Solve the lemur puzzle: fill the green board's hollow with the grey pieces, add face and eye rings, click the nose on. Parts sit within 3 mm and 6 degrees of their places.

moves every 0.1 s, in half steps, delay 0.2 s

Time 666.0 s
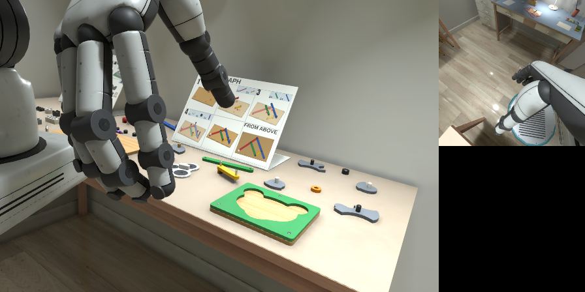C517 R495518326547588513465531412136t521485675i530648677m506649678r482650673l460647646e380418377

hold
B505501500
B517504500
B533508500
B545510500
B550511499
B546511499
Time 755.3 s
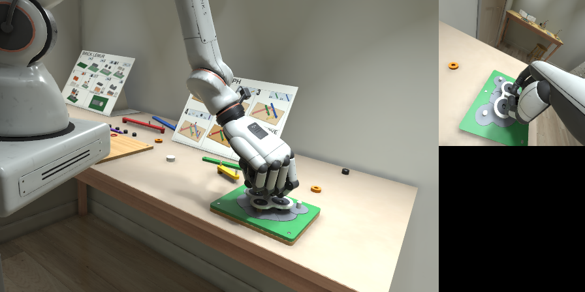C517 R536578417516598512577495437000t524552654i526579656m510564589r486561579l469559572e458424412

R499508502
R499508502
R497506500
R498506499
R498508499
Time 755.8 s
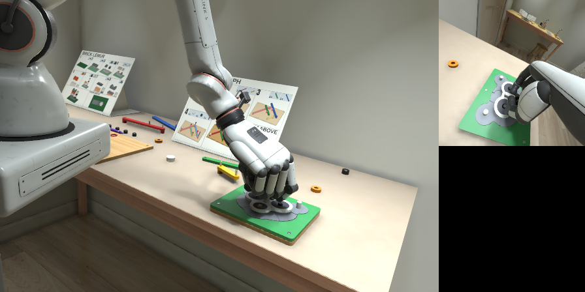C517 R537580417516598512577495437000t524552654i526579656m510564589r486561579l469559572e460426413

R500506500
hold
R497500500t502504498i501496498
Rt500501499i500499499
Rt500499500i500501500
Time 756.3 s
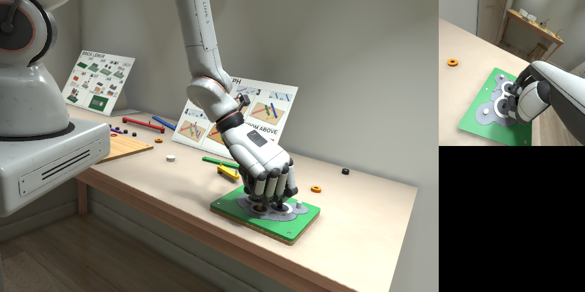C517 R537581417516598512577495437000t525552654i526579656m510564589r486561579l469559572e461427413

Ri500502500
Rt500498500i500502500
Rt500497500i500503500
Rt500495500i499506500m500499503r500499502l500499502
Rt500497500m500499508
Rm500499508r500497508l501497507
Rm499500509r500498505l501498504
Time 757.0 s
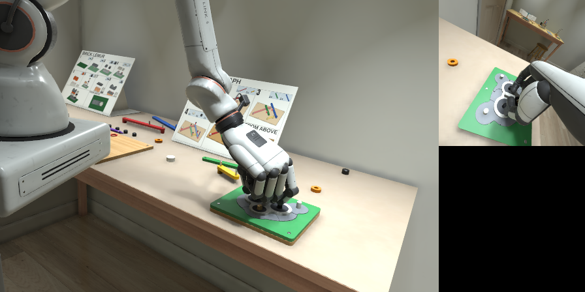C517 R536581417516598512577495437005t525547654i526585656m510563591r486560580l469559573e461427413

Rm499500508r500496506l501498508
Rm500499505r500497505
Rm500500503l501499505
Rm500500502r500500503
Rr500501502
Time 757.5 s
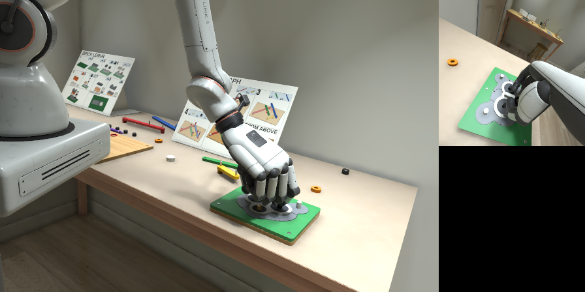C517 R536581417516598512577495437006t524547654i525587656m509561603r486555590l469555583e461427413

R500498500l500500501
R500492500r500501502
R499482502
R491462511500500497500
R483448525501498496500t500497500i499503500
R466452550501494496500t500491500i499508500
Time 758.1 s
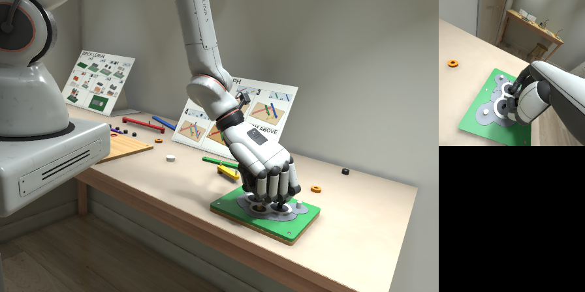C517 R536579417516598512577495437006t524547654i525587656m509561605r486556593l469555585e457424413

R450466573502490497500t499489501i498510500
R442480587503490500500i499507500
R441490588503494500500
R441496588502496501500
R441500588503496502500
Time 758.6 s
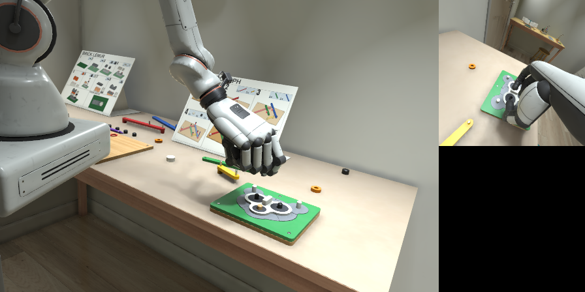C517 R523569437520597515581493441023t523535655i524598657m509562605r486557594l469555585e444419417

R441500588504494501500
R440500585
R439500587503496502500
R440502590
R439502587504498501500
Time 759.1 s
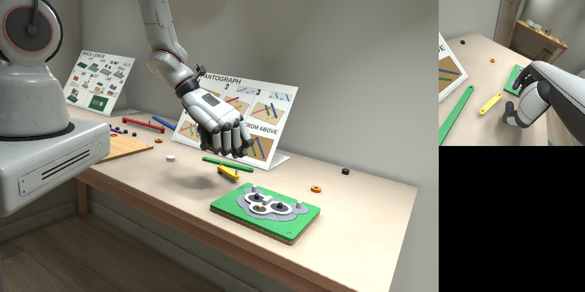C517 R507569461520597517582493443023t523535655i524598657m509562605r486557594l470555585e436420427

R439502587506498499500
R438502589
R440500590504498501500
R440500590504498501500
R439502587504498501500
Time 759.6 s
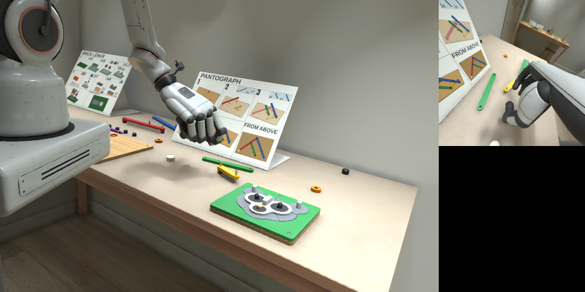C517 R491569485521596519582494443023t523535655i524598657m509562605r486557594l470555585e429423438

R439502587506500499500
R439500587
R438500589506500499500
R440504585506500499500
R439508584506500499500
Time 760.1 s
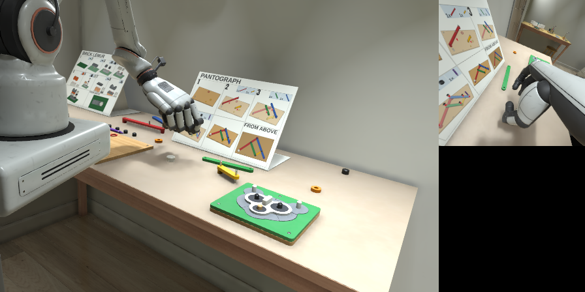C517 R476569506523595522582494443023t523535655i524598657m509562605r486557594l470555585e421429450

R440512583506500499500
R441522581507496501500
R448534573506492499500
R461544556502490501500
R476548534500490503500
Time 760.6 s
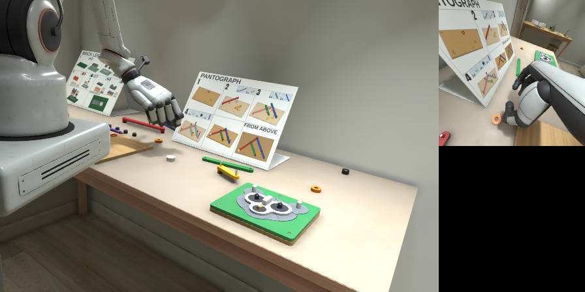C517 R458574532524593526582495444023t523535655i524598657m509562605r486557594l470555585e413440462

R488538516500492503500
R498522503
R501508498
R502502497
hold
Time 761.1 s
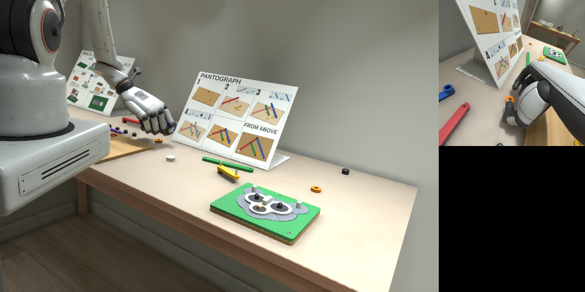C517 R454582537522594527585495448023t523535655i524598657m509562605r486557594l470555585e411447468

hold
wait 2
R501498498
R502498497
hold
hold
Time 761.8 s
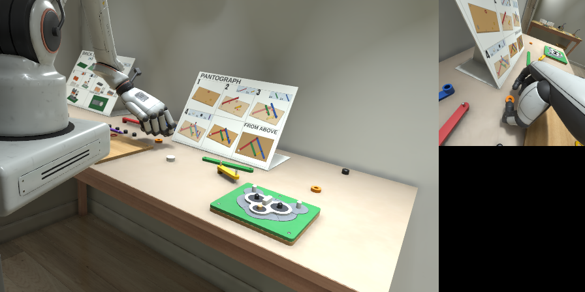C517 R454583537522594527585495448023t523535655i524598657m509562605r486557594l470555585e411447467

hold
R501502498
R502508497
R502518497
R501522498t501505500i501497500
R501522498t500505499i500498499
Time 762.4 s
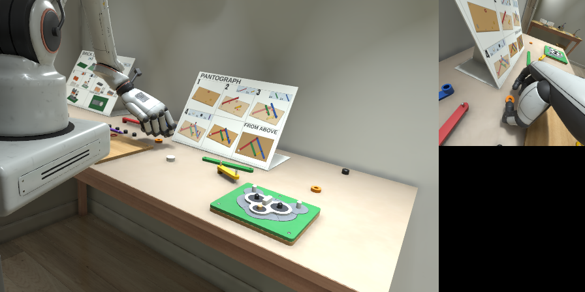C517 R455584536522594527585495448023t523535655i524598657m509562605r486557594l470555585e411448468

R501516498t501506499i501497499m500500497r499501497l501501497
R500510497t500499500i500499500m500500501r499501500l501500500
R500504497t500500499i500498500m500500499r500500499l500500499
Rt500501499i500497499m500500496r500501496l500501497
R501500498i500497499r500500496l501501496
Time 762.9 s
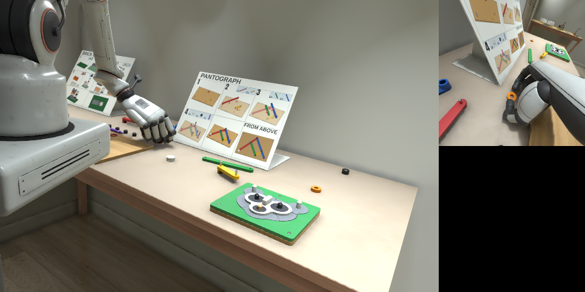C517 R455589536522594527585495448017t524540655i524595656m509561604r486557592l470555584e411451470

Rt500502500i500497500m500500495r500500496l501501496
R501498498t500500501i500500501m500500505r500500505l500499504
Rt500503501i500497501l500499505
Rt500503501i500496501
Rt500504500r500500501
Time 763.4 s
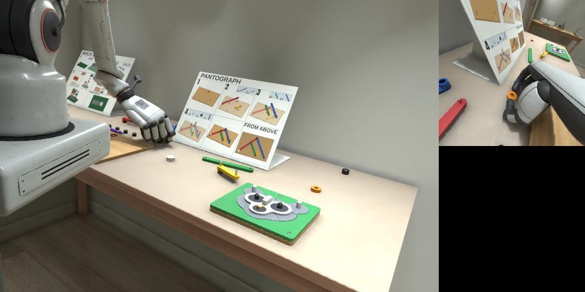C517 R455589536522594527585495448013t524542654i524591656m509561604r486557593l470555584e411451470

Rt500499500i500499500
Rt500501499i500498498m500500499r500500499l500500499
Rt501502499i501497498m500500495r500500496l501500496
Rr500500496
Rt500503499i500497499m500500495r500500496l501501496
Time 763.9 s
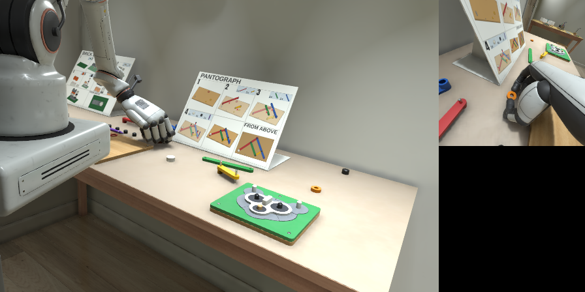C517 R455589536522594527585495448010t524543654i525589656m509561603r486557592l470555583e411451470

Rm500500496r500500496l501501496
Rt500503499m500500496r500500496
Rm500500496r500501496l500501497
R501494498m500500496r500501496l500501497
R501488498i500497499m500501497
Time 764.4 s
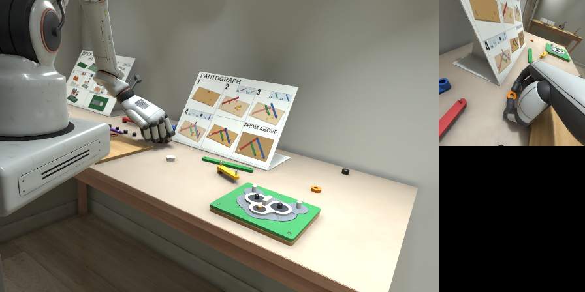C517 R455589536522594527585495448009t524544654i525588656m509562596r486557586l470557578e411451470

R504470495500502500500t500503499m500501497r499502498l500501498
R506444492503506500500m500501498
R517428475503514500500t500502500i500498500m500501500
R535428449500524500500i500499500m500500503r500500501l501499502
R549444432497532500500i500498500r500500502
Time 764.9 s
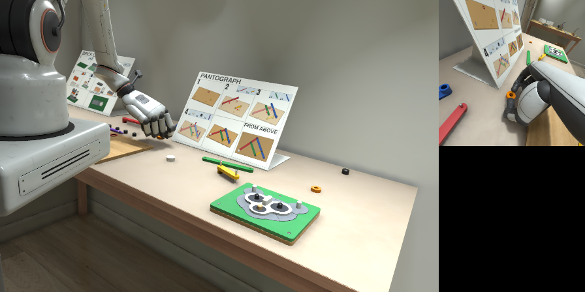C517 R456578534523593527582496443009t524545654i525587656m509563592r486559582l469558574e412444465

R555462424497536500500t501503499i501497499
R556480419497538500500
R556490419497540500500t501504499i501496499m500500499r500501499l500501499
R555496421498540499500m500500498r500501498
R553498422498538499500l500501498
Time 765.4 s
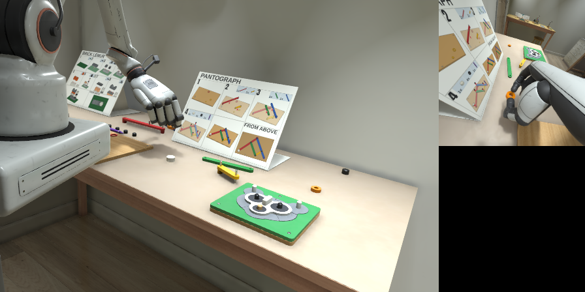C517 R469569516529594519563496422008t525545654i525587657m509563594r486559584l470557576e420436458

R552500421498538499500i500496498m500501498r500500498
R553500422498540499500
R553500422500540500500t500503499
R553498422500538500500
R554498418498538499500t501504498
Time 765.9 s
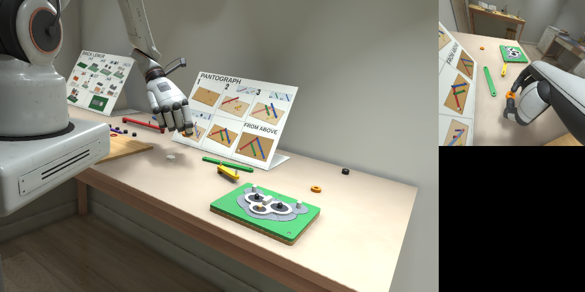C517 R484569494534594507531496405009t525545655i525587657m509564592r486560582l469559574e431435454

R554498418498538499500
R556500416498538499500
R560498415498538499500
R562498411497538500500t500503499i500497499m500499501r499500501l501500501
R562500409497536500500t500504499
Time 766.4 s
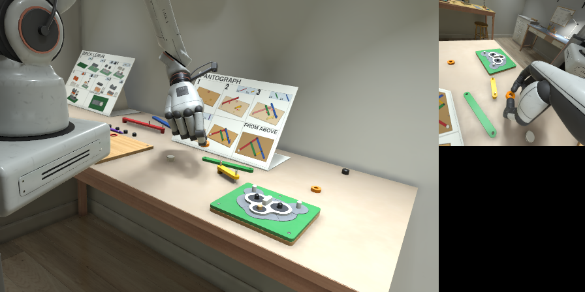C517 R501569469534594493491496400009t525545654i525587657m509564591r486560582l469559574e444435449

R562500409498534499500i501496498
R563498407500532497500r500501499
R560500410500530497500
R560504410498528499500
R560510410498524499500m500501499l500500499
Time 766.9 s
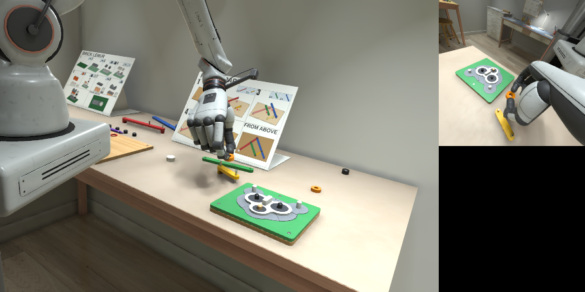C517 R516569447530594484463496407008t524545655i525587657m509563592r486560582l469559575e458436440

R556518412500516497500
R545528433500508497500t501504498
R522538462
R508534486498500499500
R500520497
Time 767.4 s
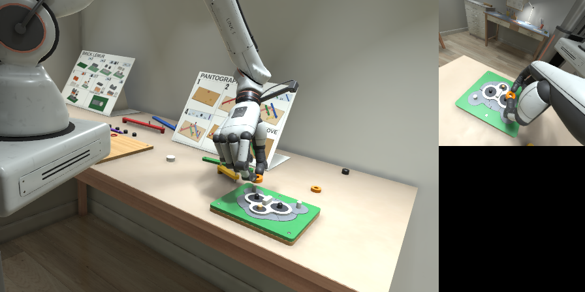C517 R531574425527594479448496415009t525545655i525587657m509564591r486560582l469559574e470442432

R499508502
R497502500t500503499i500498499m500499501l501500501
Rm500499503r500499502l501499502
Rm500499503r500499503
Rt501502499m500500503l501499502
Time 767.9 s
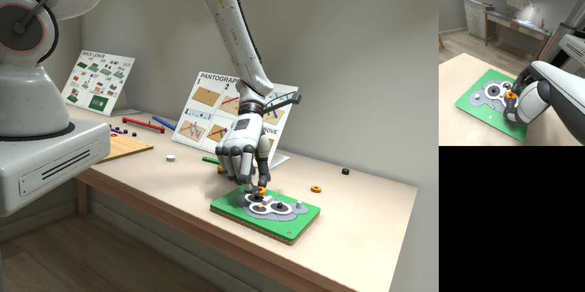C517 R531579424527594479448496415009t525545655i525587657m509563592r486560582l469559574e471444433

Rr500499502
hold
hold
hold
hold
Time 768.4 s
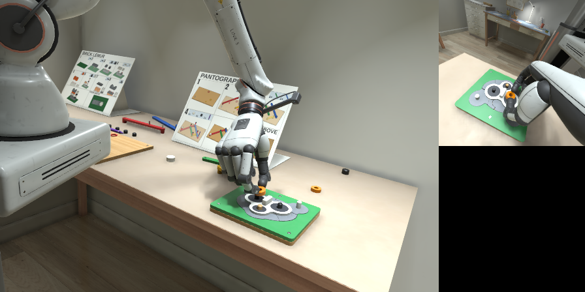C517 R531579424527594479448496415008t525545654i525587657m509563596r486558585l469557577e471443433

R497498500
hold
R496500499
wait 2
R500498500499500502500
R499498502495500506500
R499498502491500511500
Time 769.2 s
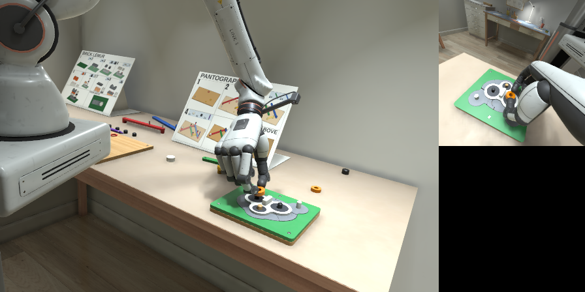C517 R531579424527594479448495415008t525545654i525587657m509563596r486558585l469557577e471444433

R499498502490500513500
R499500502490500513500
R498500503490500513500
R498500503490500513500
R499502502494500508500
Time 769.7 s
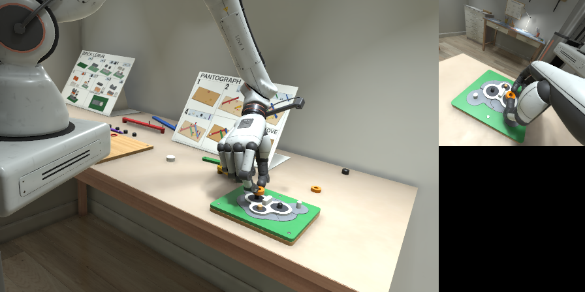C517 R530579425516594471449482416008t525545654i525587657m509563596r486558585l469557577e475450436

R498504499
R497506498
R498508499
R498508499
R498508499
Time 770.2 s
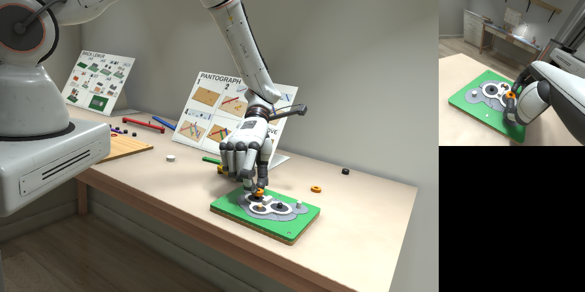C517 R530580425512594468450478416008t525545654i525587657m509563596r486558585l469557577e477453438

R498506499
R498506499
R497504500
Rm500500501l500500501
Rt500501500i500499500l500500501
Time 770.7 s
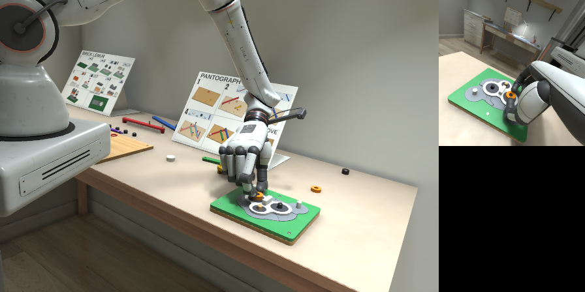C517 R530582425512594468450478416008t525545654i525587657m509563596r486558585l469557577e477455438

Rt500499500i500501500m500500499l500500499
Rt500498501m500500499l500500499
Rt500497501i500502500
Rt500496501i500503500
Rt499493501i499504500l501500500
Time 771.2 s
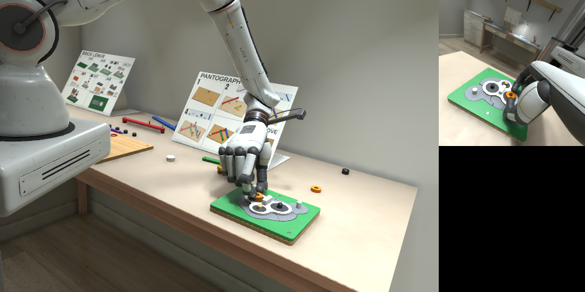C517 R530582425512594468450478416009t526545654i525588657m509563595r486558585l469557577e477455438

Rt499493501
Rt499494501
Rt499495501
Rt499495501
hold
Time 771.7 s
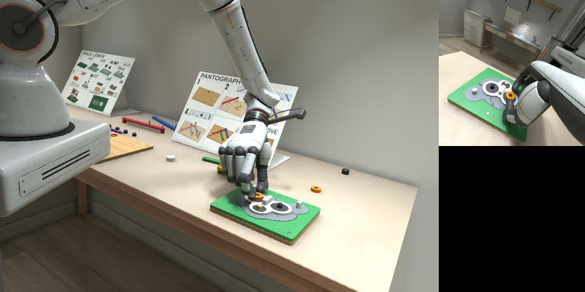C517 R530582425512594468450478416017t525539654i524593657m509563595r486558586l469557577e477454438

hold
hold
Rt499499502
hold
hold
